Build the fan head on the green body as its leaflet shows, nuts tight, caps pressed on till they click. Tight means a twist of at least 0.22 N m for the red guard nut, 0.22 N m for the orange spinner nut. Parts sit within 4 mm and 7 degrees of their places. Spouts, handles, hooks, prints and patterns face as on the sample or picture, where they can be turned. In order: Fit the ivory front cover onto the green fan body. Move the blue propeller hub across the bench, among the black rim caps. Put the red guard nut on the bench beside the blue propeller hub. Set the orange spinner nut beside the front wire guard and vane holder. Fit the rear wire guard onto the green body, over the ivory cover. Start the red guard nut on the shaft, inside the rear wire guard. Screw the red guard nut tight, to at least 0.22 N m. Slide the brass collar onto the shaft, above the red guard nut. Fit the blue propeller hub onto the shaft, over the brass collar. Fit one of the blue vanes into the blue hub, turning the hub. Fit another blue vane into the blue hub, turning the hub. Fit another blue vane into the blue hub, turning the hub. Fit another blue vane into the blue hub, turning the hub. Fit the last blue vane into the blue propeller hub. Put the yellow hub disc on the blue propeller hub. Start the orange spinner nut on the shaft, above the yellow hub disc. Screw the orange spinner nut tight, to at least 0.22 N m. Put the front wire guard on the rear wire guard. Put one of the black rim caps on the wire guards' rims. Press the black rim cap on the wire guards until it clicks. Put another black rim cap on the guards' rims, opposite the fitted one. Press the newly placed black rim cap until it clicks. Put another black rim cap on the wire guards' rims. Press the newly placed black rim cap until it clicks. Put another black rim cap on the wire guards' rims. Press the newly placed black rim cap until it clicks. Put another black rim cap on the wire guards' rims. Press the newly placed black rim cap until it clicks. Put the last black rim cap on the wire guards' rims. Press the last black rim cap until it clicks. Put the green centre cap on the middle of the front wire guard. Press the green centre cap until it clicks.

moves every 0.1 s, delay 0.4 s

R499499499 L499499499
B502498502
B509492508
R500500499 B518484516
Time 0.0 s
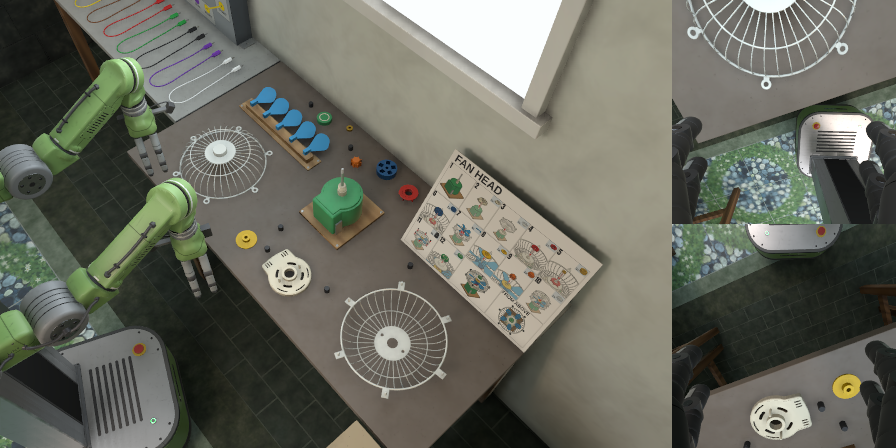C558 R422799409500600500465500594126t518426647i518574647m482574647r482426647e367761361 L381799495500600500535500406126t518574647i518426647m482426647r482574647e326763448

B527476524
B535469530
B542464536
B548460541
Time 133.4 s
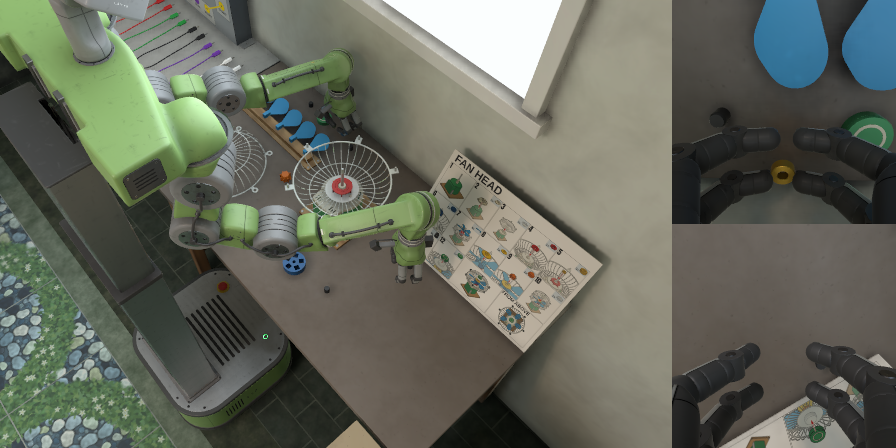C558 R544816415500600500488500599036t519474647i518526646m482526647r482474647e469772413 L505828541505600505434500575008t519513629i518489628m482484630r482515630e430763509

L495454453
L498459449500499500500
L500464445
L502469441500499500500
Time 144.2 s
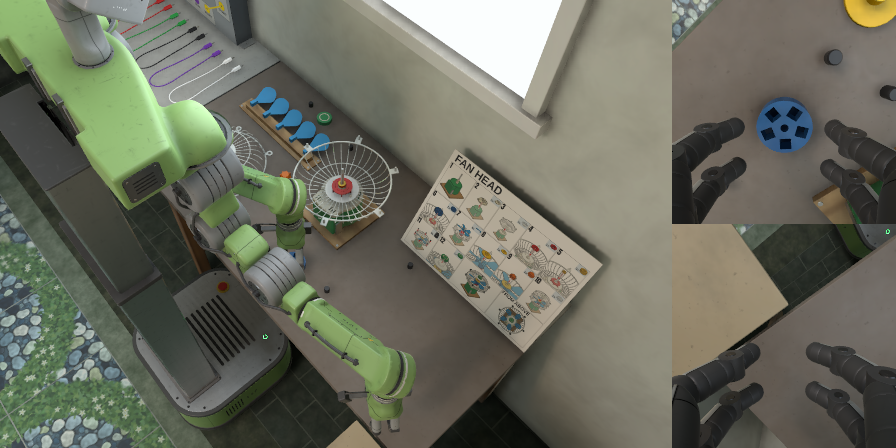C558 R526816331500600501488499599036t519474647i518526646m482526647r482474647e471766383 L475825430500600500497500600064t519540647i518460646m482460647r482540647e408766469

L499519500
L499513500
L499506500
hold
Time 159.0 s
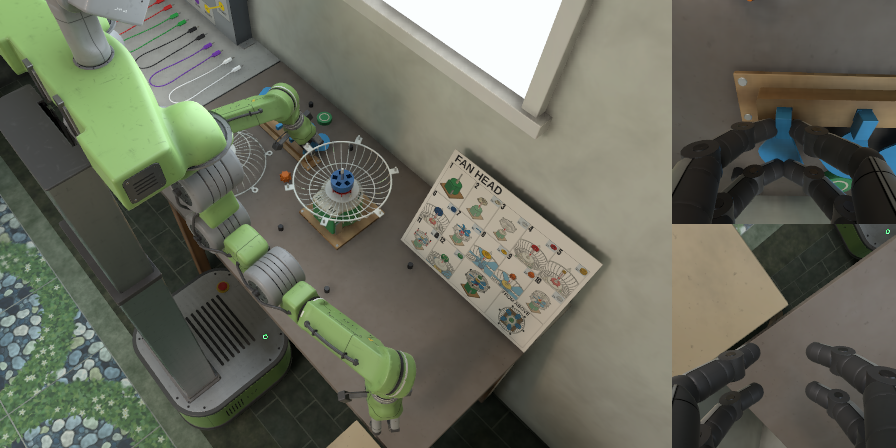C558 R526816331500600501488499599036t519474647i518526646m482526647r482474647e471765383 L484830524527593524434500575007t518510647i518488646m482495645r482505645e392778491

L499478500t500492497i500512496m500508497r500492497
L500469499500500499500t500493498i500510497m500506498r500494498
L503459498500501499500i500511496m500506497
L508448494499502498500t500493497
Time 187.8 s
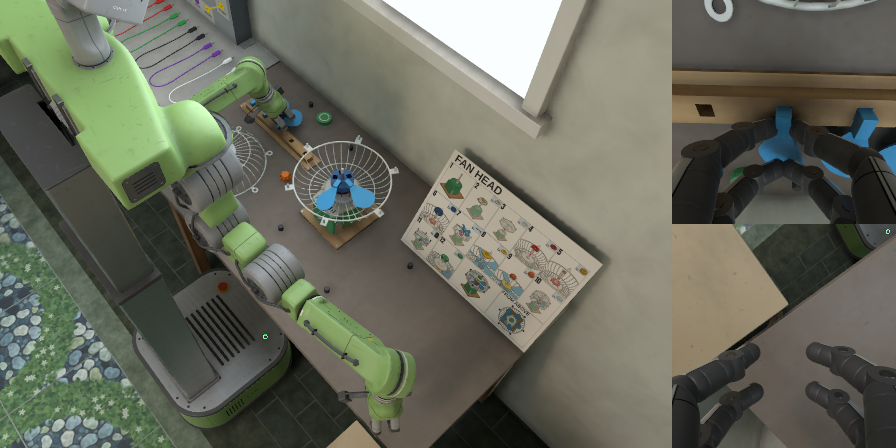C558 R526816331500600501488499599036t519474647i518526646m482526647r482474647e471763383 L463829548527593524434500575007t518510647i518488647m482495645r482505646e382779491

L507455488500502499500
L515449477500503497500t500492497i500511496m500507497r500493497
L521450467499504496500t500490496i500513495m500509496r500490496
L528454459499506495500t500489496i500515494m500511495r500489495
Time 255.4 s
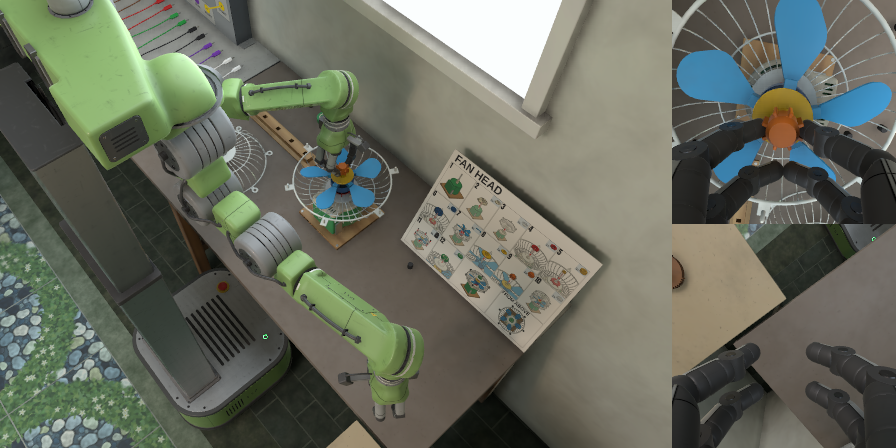C558 R526789331500600500488500599036t519474647i518526646m482526647r482474647e471735384 L503788474500600500422500438023t518518646i518479646m482492642r482507642e427737482

L507500496500560500500
L506500494500560500500
L504500493500560500500
L503500491500560500500
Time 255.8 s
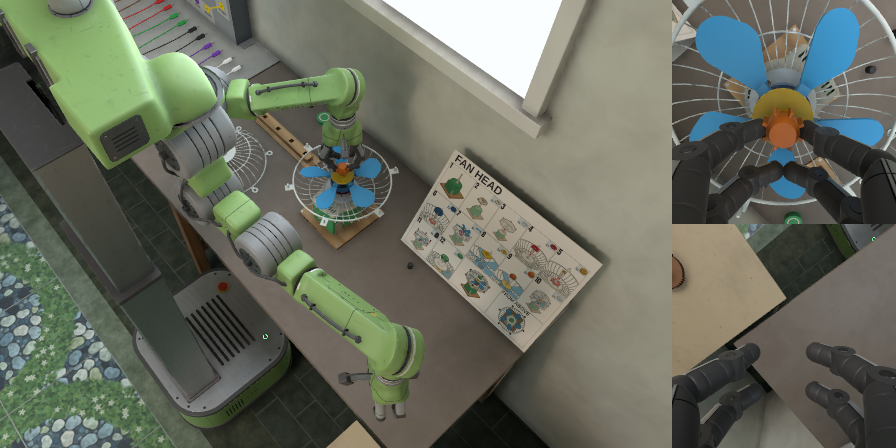C558 R526789331500600500488500599036t519474647i518526646m482526647r482474647e470735384 L507788475499600500401499516023t518518646i518479646m482492642r482507642e431738482

L501500490500560500500
L499500490500560500500
L497500490500559500500
L495500490500559500500
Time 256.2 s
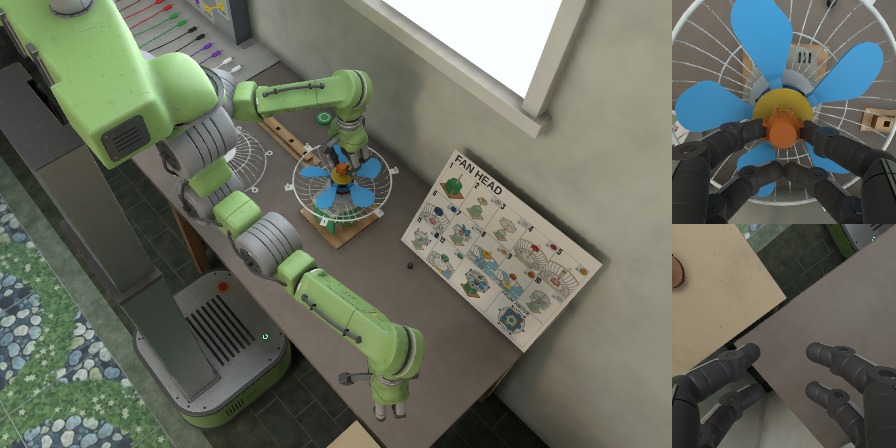C558 R526789331500600500488499599036t519474647i518526646m482526647r482474647e470735384 L510788474499600500446499584023t518518647i518480646m482492642r482507642e434739481

L494501491500560500500
L492501492500560500500
L491500494500560500500i499512496
L490501495500559500500
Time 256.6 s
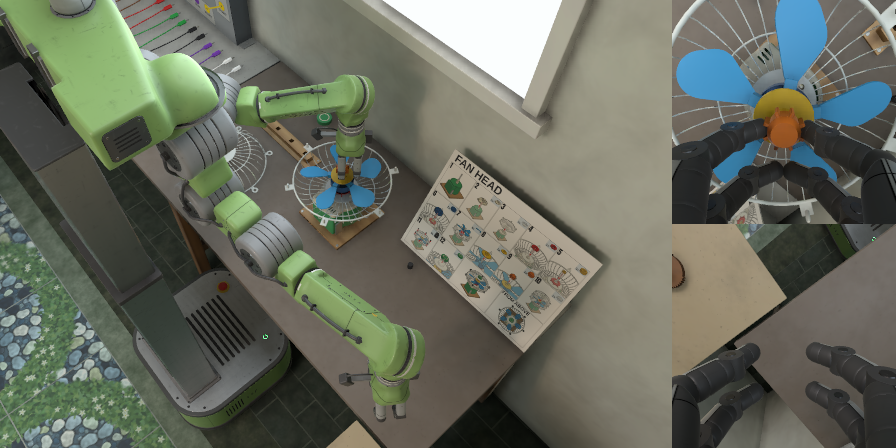C558 R526789331500600501488499599036t519474647i518526646m482526647r482474647e470735384 L510788470500600501526499597023t518519647i518481646m482492642r482507642e435741479

L490501497500559501500
L489500499500560501500
L489500500500560500500
L490501502500559500500
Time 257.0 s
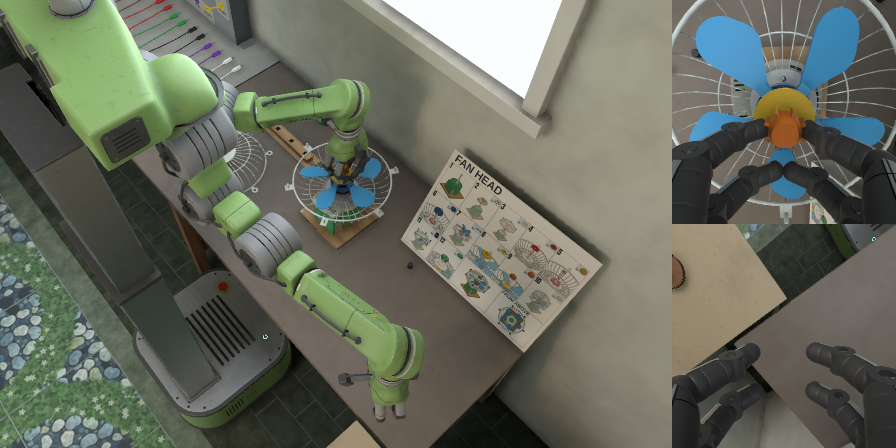C558 R526789331500600501488499599036t519474647i518526646m482526647r482474647e470735384 L508789467501600501589499545023t518519647i518481646m482492642r482507642e433745478

L491500504500558500500
L492500505500556500500
L493500505500550500500
L495500504500532500500
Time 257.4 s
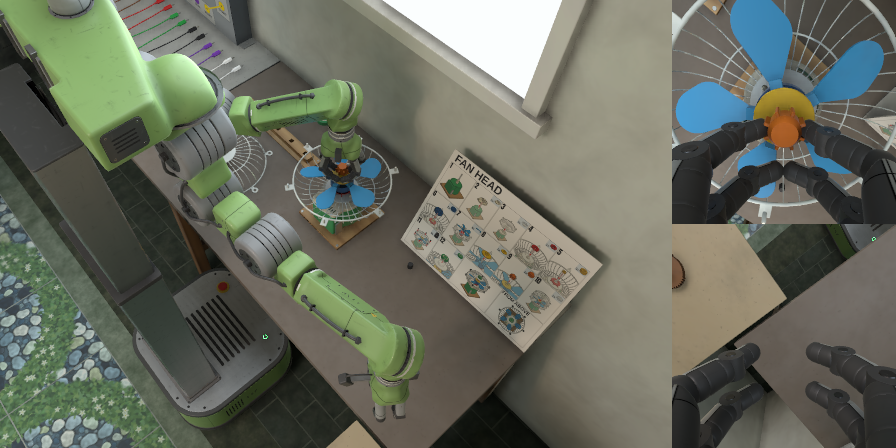C558 R526789331500600501488499599036t519474647i518526646m482526647r482474647e470735384 L505789467501600500593499463023t518519647i518480646m482492642r482507642e431749478

hold
hold
hold
L499500500t500495498i500507498
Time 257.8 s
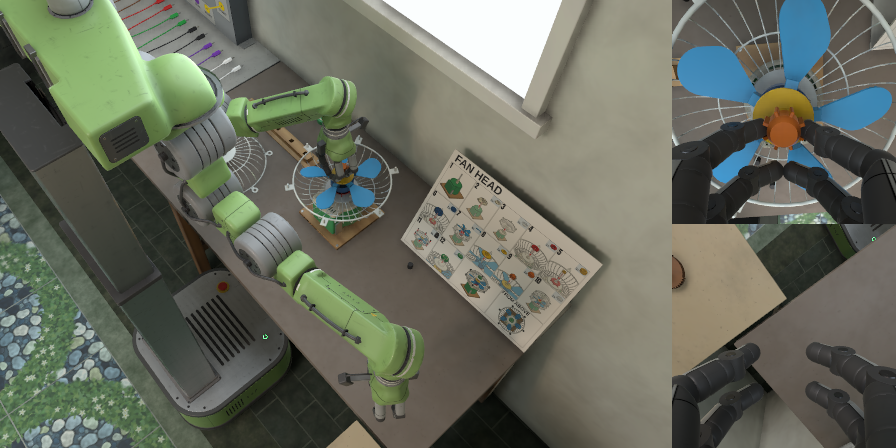C558 R526789331500600501488499599036t519474647i518526646m482526647r482474647e470735384 L502789469501600500550499413023t518519647i518480646m482492642r482507642e429751479

Lt500501500i500501500m500501500
Li500499500m500499500r500501500
Lt500502500i500499500m500498500r500502500
Lt500502500i500498500m500497500r500503500
Lt500503500i500498500m500496500r500504500
Lt500508500i500491500m500487503r500513503
Lt500506500i500491500m500485503r500515503
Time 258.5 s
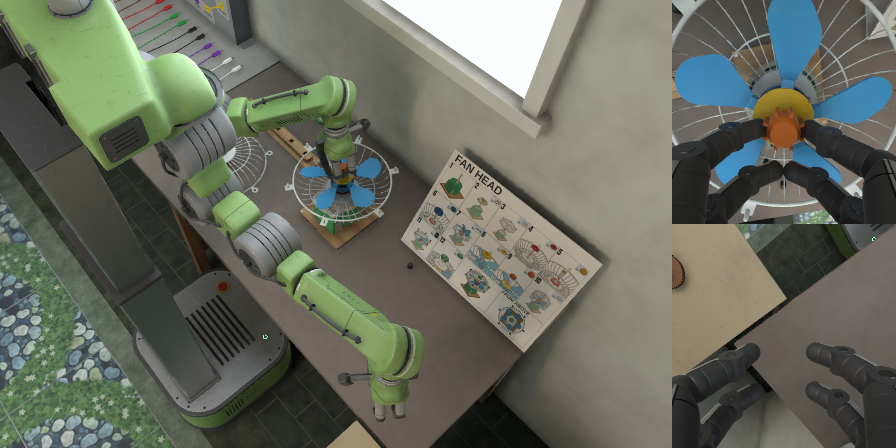C558 R526789331500600501488499599036t519474647i518526646m482526647r482474647e470735384 L502789469501600500549499413027t518521647i518478646m482492642r482508642e429751479

L498499500i500495500m500487503r500513503
Li500501500m500492502r500508502
L499499499500495500500
L500499498500486500500r500503501
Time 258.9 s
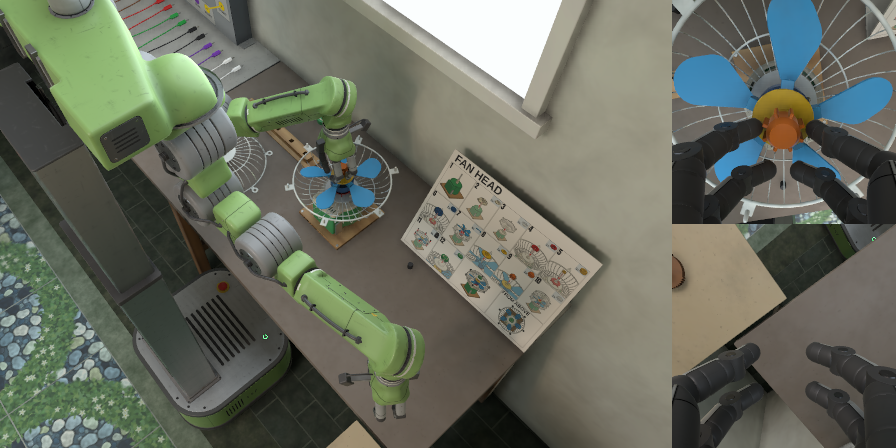C558 R526789331500600501488499599036t519474647i518526646m482526647r482474647e470735384 L502789469501600500549499413041t518528647i518471647m482481645r482519644e429751479

L501499497500472500500m500499500
L503499496500456500500m500499500
L505499496500446500500
L506499496500444500500
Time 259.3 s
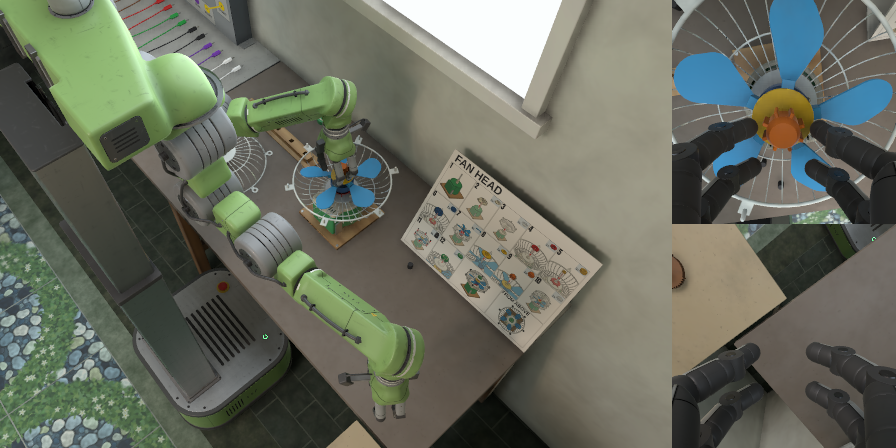C558 R526789331500600501488499599036t519474647i518526646m482526647r482474647e470735384 L503789468501600500556499417041t518528647i518472647m482473647r482527646e429751479

L506499498500443500500
L506499500500443500500
L506498502500442500500
L506498503500443500500
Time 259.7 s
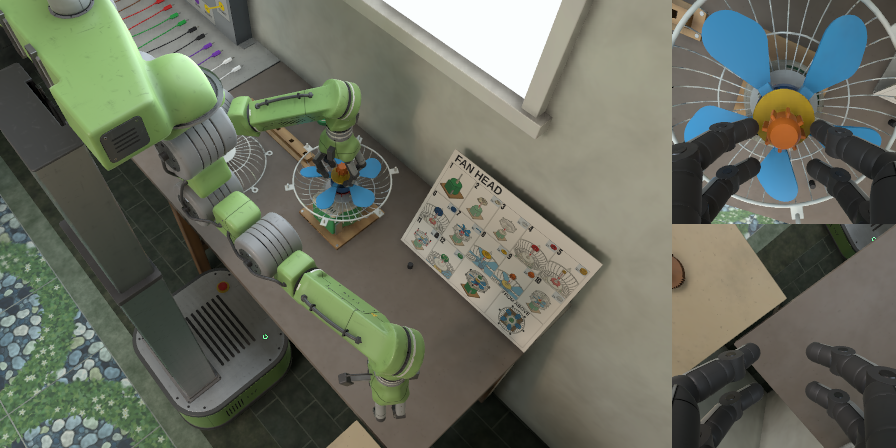C558 R526789331500600501488499599036t519474647i518526646m482526647r482474647e470735384 L505789467500600500596500472041t518528647i518472647m482472647r482528647e431747478

L506499504499443500500e505491502
L505499506500443499500e505495502
L503499508500443500500
L501499508500442500500
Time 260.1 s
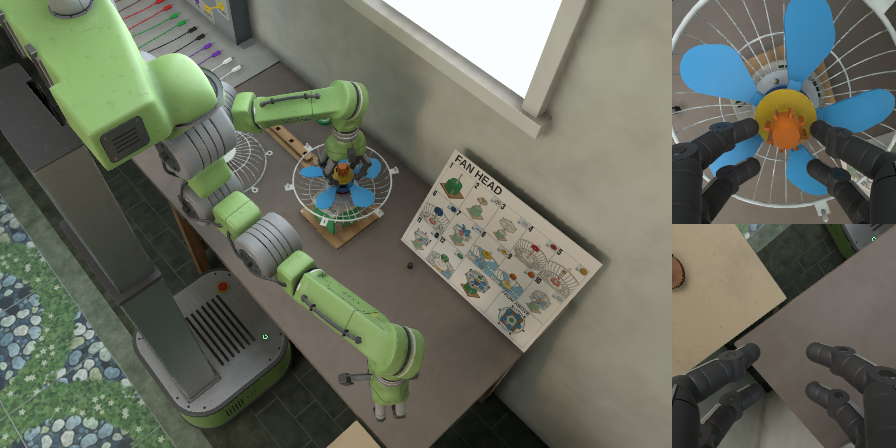C558 R526789331500600501488499599036t519474647i518526646m482526647r482474647e470735384 L508789467499600500586500551041t518528647i518472647m482472647r482528647e433742478

L499499509500442500500
L498500509500443500500
L496499508500443500500
L495499508500443500500
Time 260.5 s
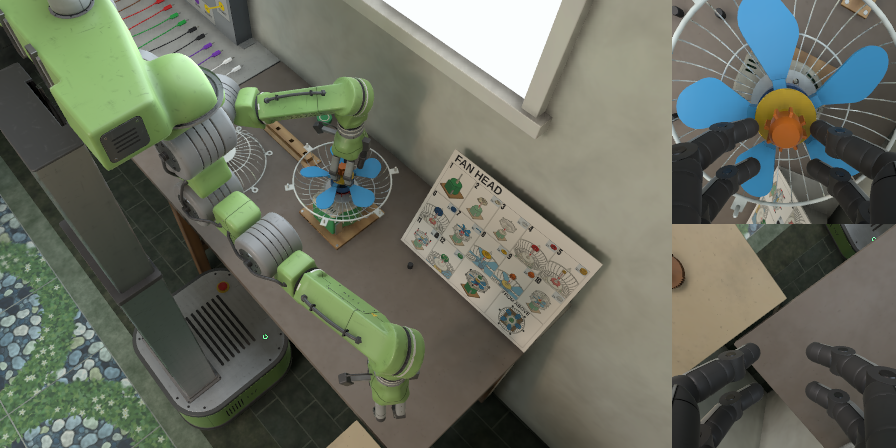C558 R526789331500600501488499599036t519474647i518526646m482526647r482474647e470735384 L510789470499600500522500598041t518528647i518472647m482472647r482528647e435739480

L493499507500443500500
L492499506500443500500
L491499504500443500500e493498501
L490499503501443500500
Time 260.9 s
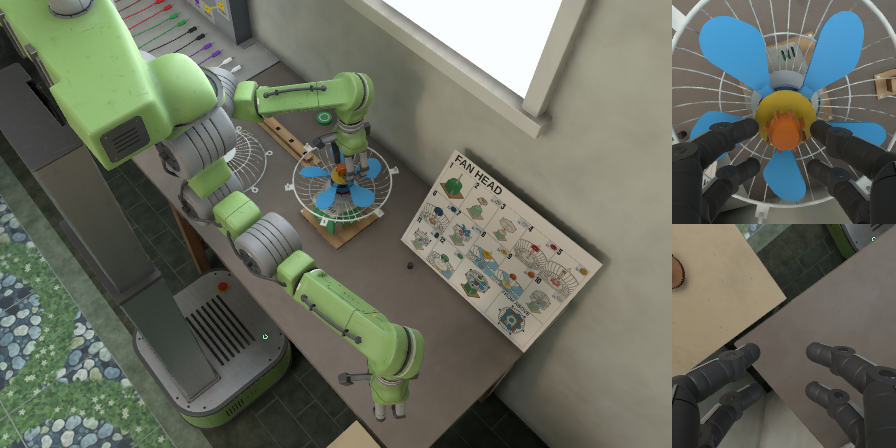C558 R526789331500600501488499599036t519474647i518526646m482526647r482474647e470735384 L510789473500600500444500583041t518528647i518472647m482472647r482528647e433736481

L489500501500442500500
L490500499500442500500
L490499497500443500500
L491499496500443500500
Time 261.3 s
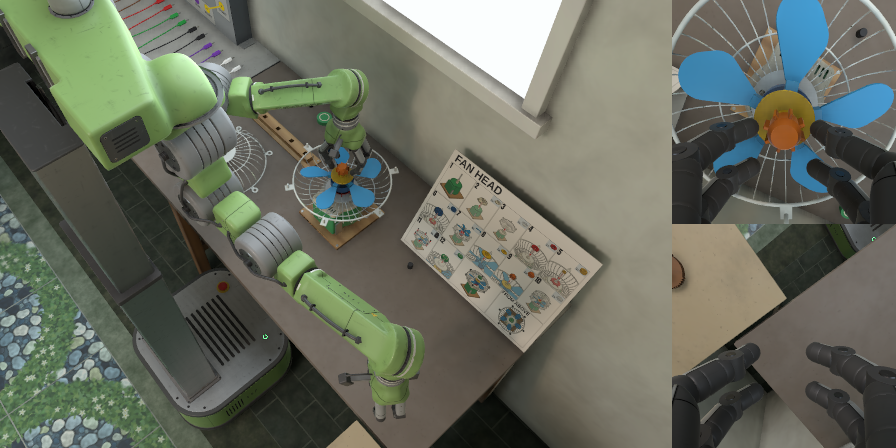C558 R526789331500600501488499599036t519474647i518526646m482526647r482474647e470735384 L507789475500600500401500517041t518528647i518472647m482472647r482528647e430735482

L492499494500442500500e495495498
L493499493500439500500
L495499494500451500500
L497500497500474500500
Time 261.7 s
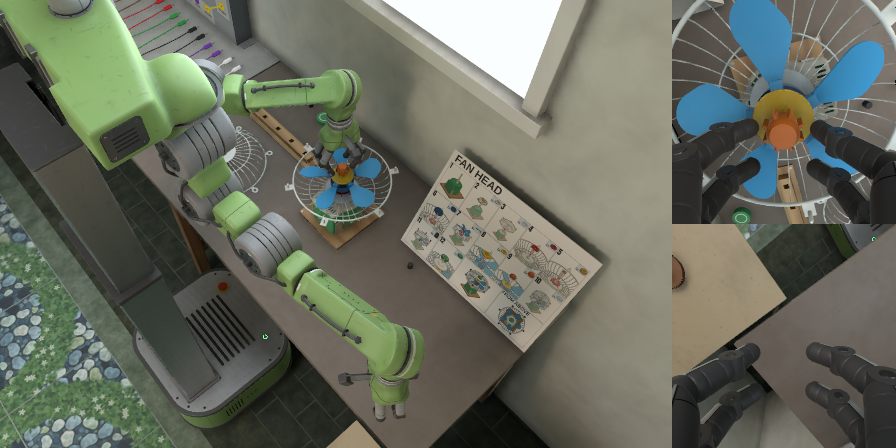C558 R526789331500600501488499599036t519474647i518526646m482526647r482474647e470735384 L503789474500600500420500440041t518528647i518472647m482472647r482528647e426732482

hold
L498499500
hold
hold
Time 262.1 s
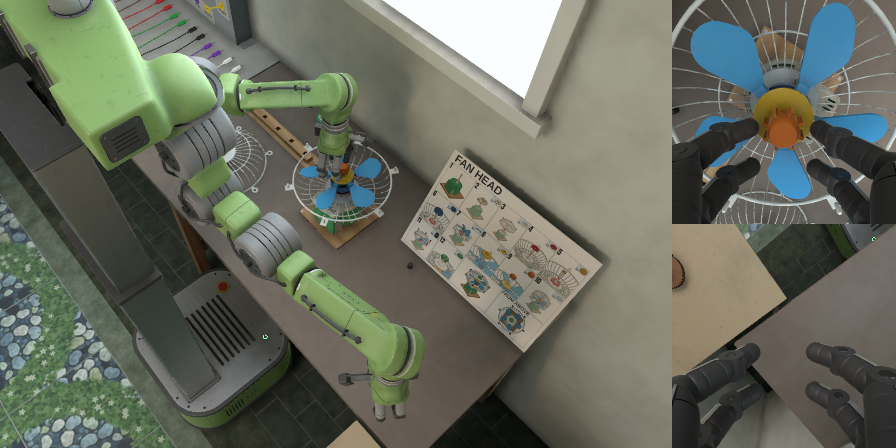C558 R526789331500600501488499599036t519474647i518526646m482526647r482474647e470735384 L502789472500600500473500404041t518528647i518472647m482472647r482528647e425730481

hold
hold
L497500500
hold
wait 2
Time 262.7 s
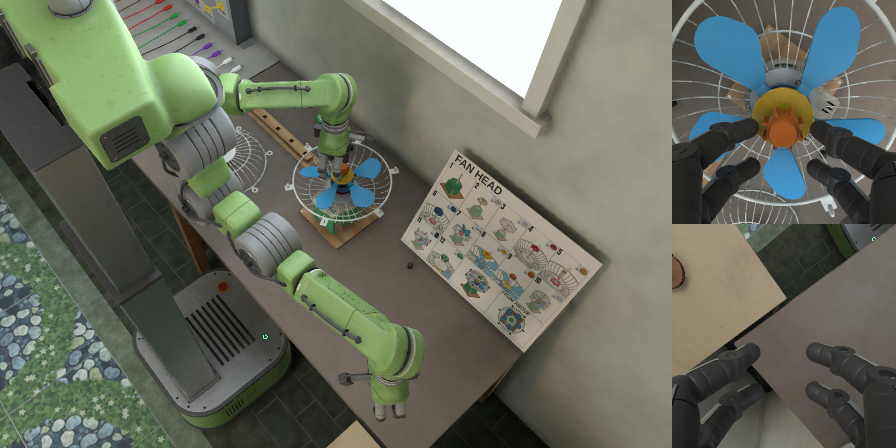C558 R526789331500600501488499599036t519474647i518526646m482526647r482474647e470735384 L502789472500600500473500404041t518528647i518472647m482472647r482528647e425730481

Lt500494500i500506500m500506500r500494500
Lt500488500i500511500m500511500r500489500
Lt500496499i500506499m500506499r500494499
Lt500490496i500516494m500516494r500484494
L498499500t500482492i500528487m500525488r500474488
Lt500478490i500534483m500528485r500471485
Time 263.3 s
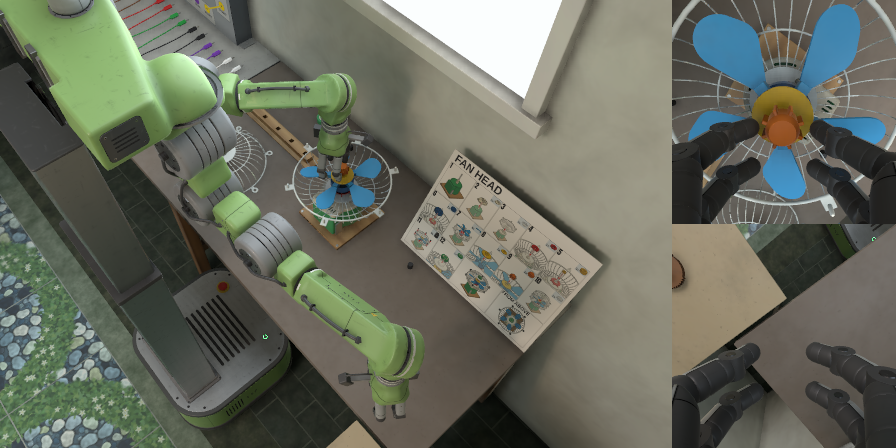C558 R526789331500600501488499599036t519474647i518526646m482526647r482474647e470735384 L501789472500600500473500404034t518525647i518475647m482475647r482525647e424730481

L498498501500506500500i500531485m500518491r500482491
L499497503500517500500t500477490i500534484m500518491r500482491
L501497505500533500500
L503497506499547499500m500519491r500481490
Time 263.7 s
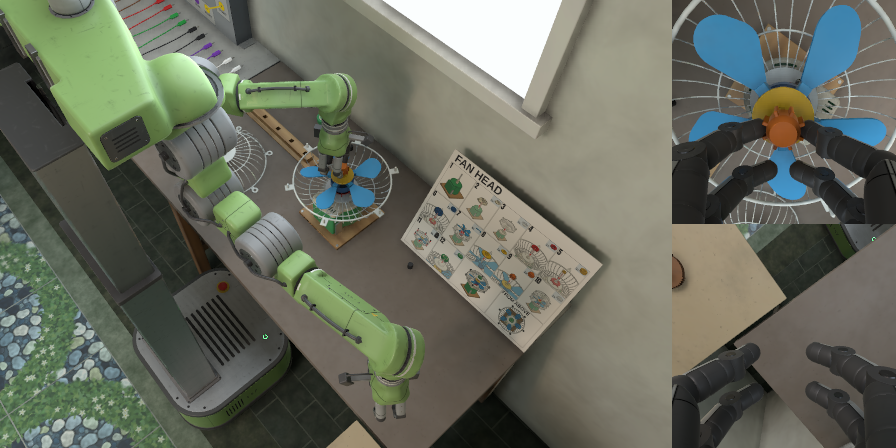C558 R526789331500600500488499599036t519474647i518526646m482526647r482474647e470735384 L502789472500600500473500404022t518518645i518480645m482494640r482506640e424730481

L505498506499556499500t500479491i500531485m500516492r500484491
L506498505500558499500t500484494i500526490m500511496r500489496
L507498503500559500500t500482493i500527489m500512495r500488495
L508498501500559500500t500481492i500528488m500513493r500486493
